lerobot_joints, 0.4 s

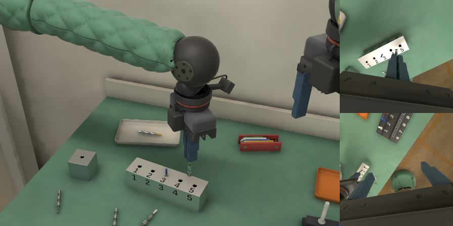R joints 104 22 -71 76 -83 115 -122, 846 -44 333, 0 0 -100, 0 -100 0, 110. L joints 119 43 -111 103 110 -85 52, 771 203 133, -1 0 -100, -5 -100 0, 3. Torso joints 445. Camera 467 -335 655, 36 74 -56, 90 -43 0
{"right_j1.pos": 103.8, "right_j2.pos": 21.6, "right_j3.pos": -71.5, "right_j4.pos": 76.4, "right_j5.pos": -82.7, "right_j6.pos": 115.5, "right_j7.pos": -121.6, "right_grip.pos": 100, "left_j1.pos": 118.5, "left_j2.pos": 43.2, "left_j3.pos": -111.3, "left_j4.pos": 102.6, "left_j5.pos": 109.5, "left_j6.pos": -84.6, "left_j7.pos": 51.8, "left_grip.pos": 2, "t1.pos": 445.3}

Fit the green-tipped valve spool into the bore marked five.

{"right_j1.pos": 103.8, "right_j2.pos": 21.6, "right_j3.pos": -71.5, "right_j4.pos": 76.4, "right_j5.pos": -82.6, "right_j6.pos": 115.5, "right_j7.pos": -121.5, "right_grip.pos": 100, "left_j1.pos": 117.3, "left_j2.pos": 42.0, "left_j3.pos": -111.2, "left_j4.pos": 101.8, "left_j5.pos": 108.9, "left_j6.pos": -83.7, "left_j7.pos": 52.2, "left_grip.pos": 0, "t1.pos": 445.2}
